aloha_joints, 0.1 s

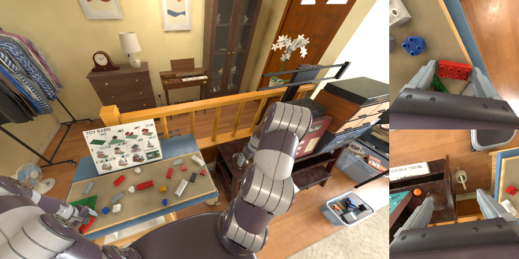R joints 43 17 25 104 0 34 -43, 323 -432 180, 0 0 -100, 0 100 0, 94. L joints 45 39 31 95 0 17 7, 319 448 33, -1 -1 -100, -78 62 0, 78. Torso joints 737. Base. Camera 21 -24 818, 69 -21 -69, -29 -96 0
[0.787, 0.677, 0.534, 1.653, -0.007, 0.290, 0.121, 0.83, 0.750, 0.293, 0.431, 1.821, 0.000, 0.597, -0.750, 1.00, 0.737, 0.000, 0.000, 0.000]

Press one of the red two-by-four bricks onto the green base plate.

[0.787, 0.681, 0.535, 1.650, -0.007, 0.285, 0.121, 0.83, 0.749, 0.293, 0.431, 1.821, 0.000, 0.597, -0.749, 1.00, 0.737, 0.000, 0.000, 0.000]
